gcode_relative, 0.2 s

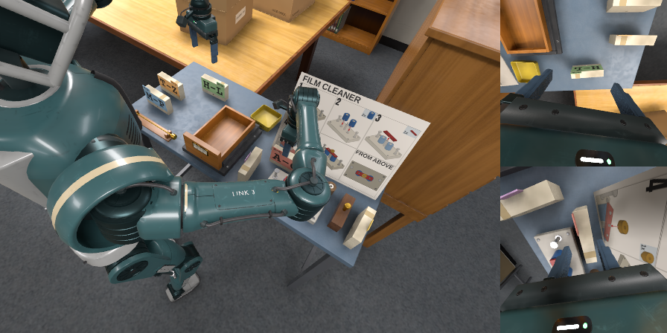R 543 -189 118, -1 -2 -100, 96 28 -2, 48. L 519 257 244, 0 0 -100, 0 100 0, 110. Base. Camera 74 -459 771, 40 38 -83, 76 -65 7

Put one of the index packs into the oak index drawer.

T1 G91 G1 X2.1 Y0.0 Z-8.4 A0.0 B0.0 C0.2 S42.1
